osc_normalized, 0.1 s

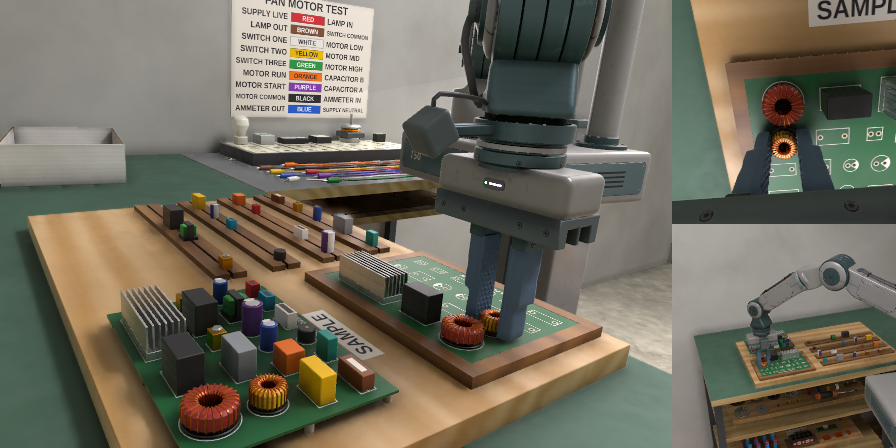R 493 507 45, 0 0 -100, 14 -99 0, 21. Camera 784 785 216, -45 -86 -26, -89 45 6

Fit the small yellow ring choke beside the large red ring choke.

[0.000, 0.000, 0.000, 0.002, 0.003, 0.000, 0.43]
